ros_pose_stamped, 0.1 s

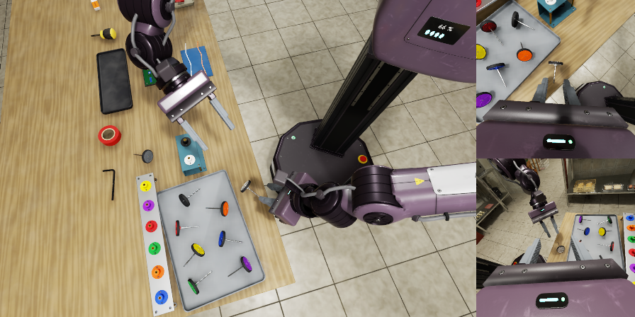R 399 -375 226, 38 76 -52, 84 -52 -15, 61. L 440 -232 74, -13 -56 -82, -97 23 0, 30. Camera 618 -242 703, -36 -14 -92, -34 94 -1
right_pose: {position: {x: 0.3994, y: -0.3755, z: 0.2259}, orientation: {x: -0.779, y: -0.390, z: -0.393, w: 0.294}}
right_gripper: {position: 0.0607}
left_pose: {position: {x: 0.4398, y: -0.2318, z: 0.0736}, orientation: {x: 0.594, y: -0.747, z: 0.186, w: 0.236}}
left_gripper: {position: 0.0300}

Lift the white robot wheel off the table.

left_pose: {position: {x: 0.4393, y: -0.2384, z: 0.0642}, orientation: {x: 0.594, y: -0.747, z: 0.186, w: 0.236}}
left_gripper: {position: 0.0260}
